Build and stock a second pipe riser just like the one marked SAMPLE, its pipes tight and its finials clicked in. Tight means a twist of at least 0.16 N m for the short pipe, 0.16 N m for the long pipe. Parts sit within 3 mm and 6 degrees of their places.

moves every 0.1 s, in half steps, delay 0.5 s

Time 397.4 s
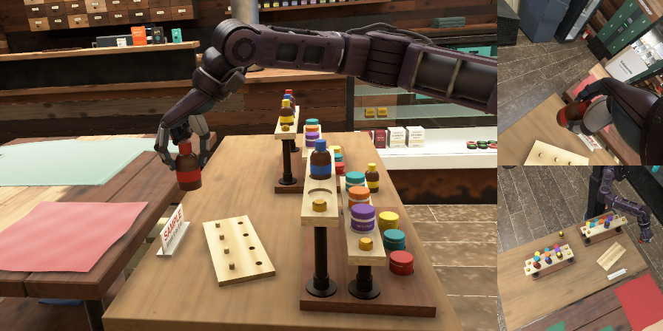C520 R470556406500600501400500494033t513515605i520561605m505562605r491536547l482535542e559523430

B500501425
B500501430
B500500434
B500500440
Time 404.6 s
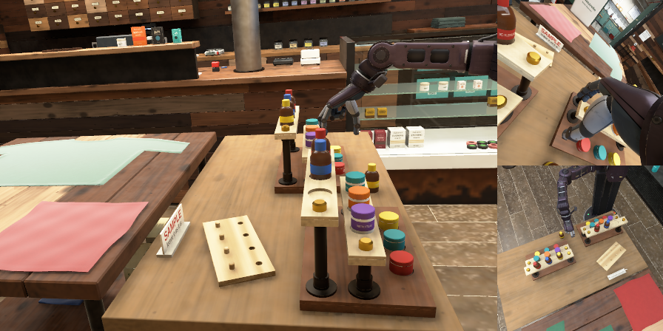C520 R553575498500600499403501526063t513501605i520577606m505577605r491534555l482532550e631532458

R534568509500502500500e512518500
R518558503500502500500
R507542500
R503522498
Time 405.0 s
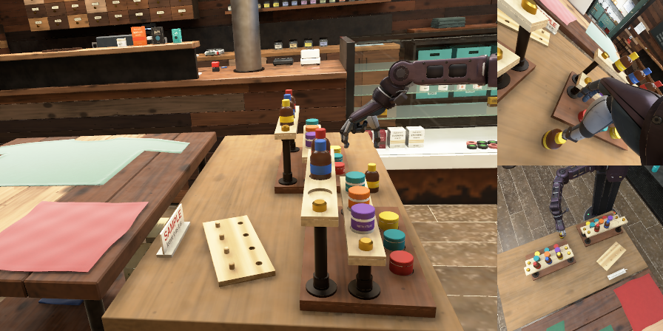C520 R569588507500600500405500532063t513501605i520577606m505577605r491534556l482532550e641538459

R501506497
hold
hold
R500514496t500504500i500496500m500495500
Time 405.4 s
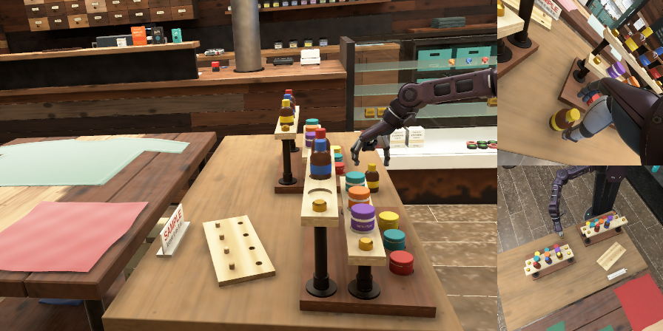C520 R575600509500600500406500534063t513501605i520577606m505577605r491534556l482532550e645542458

R500530496
R498534497m500495500
R499526498t500503500i500496500m500495500
R501514497t500504500i500496500m500495500
Ri500496500m500495500
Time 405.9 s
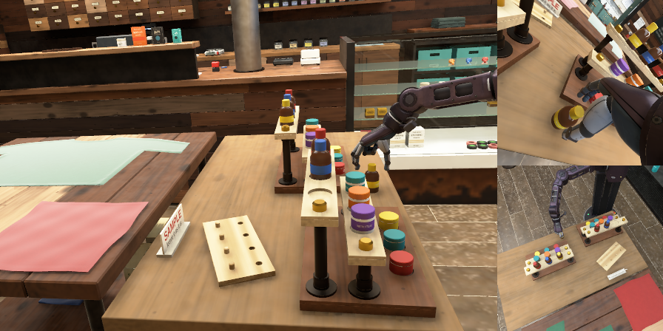C520 R576603509500600500406500534063t513501605i520577606m505577605r491534556l482532550e645543458

Rt500503500i500495500m500495500
Rt500504500i500495500m500495500
Rt500504500i500495500m500495500
Rt500504500i500495500m500495500
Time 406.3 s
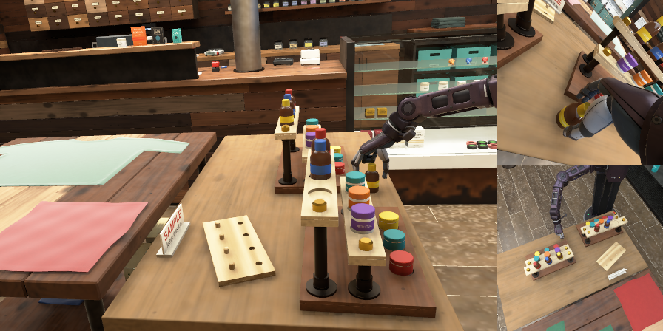C520 R575609509500600500406500534055t513505605i520573606m505572605r491534556l482532550e643546458

Rt500504500i500494500m500495500
Rt500504500i500494500m500499500
Rt500500499i500494500
hold
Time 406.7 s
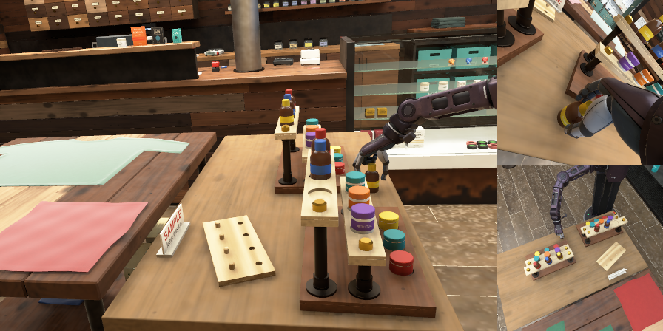C520 R575610509500600500406500534044t513509605i520567606m505565605r491534556l482532550e643546458

Rt500507499i499496499m500495499r500500499
Rt501516498i499495498m500492498r500500497l501501498
Rt501513499i499497499m500495499
Rt501515498i499495499m500494498
